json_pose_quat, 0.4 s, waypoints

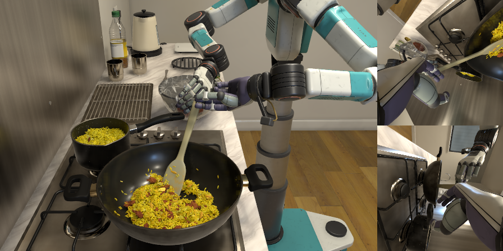R 383 352 1060, 77 37 -52, -31 93 21, 46, tips 15 17 122, 21 78 123, 4 79 123, -12 78 120, -27 80 107. L 339 492 1143, 100 -5 0, 4 77 64, 36, tips 15 -22 122, 23 -72 123, 7 -73 123, -8 -31 78, -18 -33 70. Camera 373 1307 1514, -1 -88 -48, -100 1 0
{"right": {"position": [0.383, 0.352, 1.060], "rotation": [0.461, -0.089, 0.867, 0.168], "gripper": 0.046, "thumb": [0.015, 0.017, 0.122], "index": [0.021, 0.078, 0.123], "middle": [0.004, 0.079, 0.123], "ring": [-0.012, 0.078, 0.120], "little": [-0.027, 0.080, 0.107]}, "left": {"position": [0.339, 0.492, 1.143], "rotation": [0.673, 0.255, 0.658, 0.222], "gripper": 0.036, "thumb": [0.015, -0.022, 0.122], "index": [0.023, -0.072, 0.123], "middle": [0.007, -0.073, 0.123], "ring": [-0.008, -0.031, 0.078], "little": [-0.018, -0.033, 0.070]}}

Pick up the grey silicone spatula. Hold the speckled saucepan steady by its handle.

{"left": {"position": [0.316, 0.489, 1.082], "rotation": [0.610, 0.385, 0.658, 0.217], "little": [-0.018, -0.033, 0.071]}}
